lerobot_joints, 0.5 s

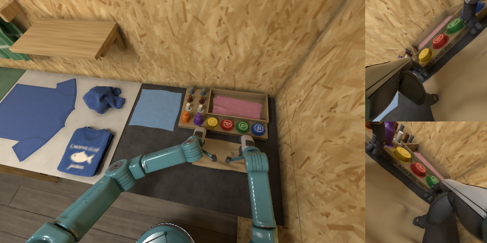R joints 66 11 -37 65 25 -67 17, 710 -124 18, 6 1 -100, 98 21 6, 61, tips 15 9 125, 21 85 125, 4 84 125. L joints 68 7 -56 73 12 -85 62, 662 64 18, 6 1 -100, -97 -24 -6, 57, tips 16 -12 124, 21 -85 125, 4 -84 126. Torso joints 215. Base. Camera 373 -38 781, 40 27 -88, 46 -89 -6
{"right_j1.pos": 65.8, "right_j2.pos": 10.5, "right_j3.pos": -37.3, "right_j4.pos": 64.7, "right_j5.pos": 24.8, "right_j6.pos": -66.8, "right_j7.pos": 17.5, "right_grip.pos": 63, "right_thumb_x.pos": 15.0, "right_thumb_y.pos": 8.6, "right_thumb_z.pos": 124.9, "right_index_x.pos": 21.4, "right_index_y.pos": 84.6, "right_index_z.pos": 125.5, "right_middle_x.pos": 4.3, "right_middle_y.pos": 84.2, "right_middle_z.pos": 125.4, "left_j1.pos": 68.5, "left_j2.pos": 6.6, "left_j3.pos": -56.0, "left_j4.pos": 73.4, "left_j5.pos": 12.0, "left_j6.pos": -84.9, "left_j7.pos": 62.3, "left_grip.pos": 59, "left_thumb_x.pos": 15.7, "left_thumb_y.pos": -12.3, "left_thumb_z.pos": 123.9, "left_index_x.pos": 21.0, "left_index_y.pos": -84.8, "left_index_z.pos": 125.3, "left_middle_x.pos": 3.9, "left_middle_y.pos": -84.0, "left_middle_z.pos": 125.6, "t1.pos": 214.6, "forward.pos": 0.0, "left.pos": 0.0, "turn_left.pos": 0.0}

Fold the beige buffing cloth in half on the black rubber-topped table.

{"right_j1.pos": 65.4, "right_j2.pos": 10.8, "right_j3.pos": -37.2, "right_j4.pos": 65.5, "right_j5.pos": 24.6, "right_j6.pos": -66.8, "right_j7.pos": 17.8, "right_grip.pos": 62, "right_thumb_x.pos": 15.2, "right_thumb_y.pos": 9.8, "right_thumb_z.pos": 124.1, "right_index_x.pos": 21.3, "right_index_y.pos": 84.8, "right_index_z.pos": 125.4, "right_middle_x.pos": 4.4, "right_middle_y.pos": 84.3, "right_middle_z.pos": 125.4, "left_j1.pos": 68.3, "left_j2.pos": 6.8, "left_j3.pos": -56.1, "left_j4.pos": 74.1, "left_j5.pos": 11.7, "left_j6.pos": -85.2, "left_j7.pos": 62.6, "left_grip.pos": 64, "left_thumb_x.pos": 14.0, "left_thumb_y.pos": -7.7, "left_thumb_z.pos": 124.7, "left_index_x.pos": 21.0, "left_index_y.pos": -84.8, "left_index_z.pos": 125.3, "left_middle_x.pos": 4.0, "left_middle_y.pos": -84.0, "left_middle_z.pos": 125.6, "t1.pos": 214.5, "forward.pos": 0.2, "left.pos": 0.0, "turn_left.pos": 0.0}
